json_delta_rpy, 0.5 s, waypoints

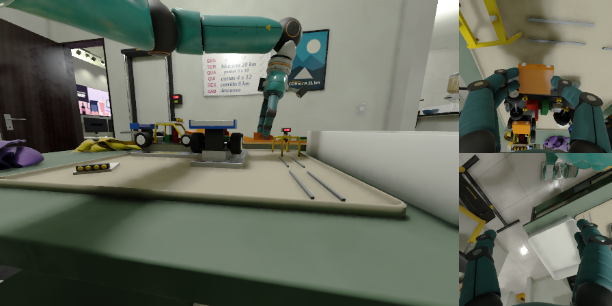R 291 -232 1178, 0 0 -100, 0 100 0, 126, tips 0 -75 146, 12 74 147, -12 74 147. L 569 209 929, -8 16 -98, -90 -44 0, 50, tips 0 33 145, 12 -33 147, -12 -33 146. Base. Head 34 9. Camera 168 52 935, 82 56 -15, 56 -83 0

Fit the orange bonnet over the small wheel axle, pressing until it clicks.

{"left": {"position": {"x": 4.4, "y": 51.5, "z": 29.4}, "rotation": {"roll": 2.5, "pitch": 0.8, "yaw": 36.1}, "grip": 0.28, "thumb": {"thumb_x": 0.0, "thumb_y": -30.3, "thumb_z": -10.7}, "index": {"index_x": 0.0, "index_y": 25.7, "index_z": -6.9}, "middle": {"middle_x": 0.0, "middle_y": 25.7, "middle_z": -6.9}}, "base": {"forward": -0.1, "left": 0.0, "turn_left": 0.0}, "head": {"pan": -0.2, "tilt": 0.0}}
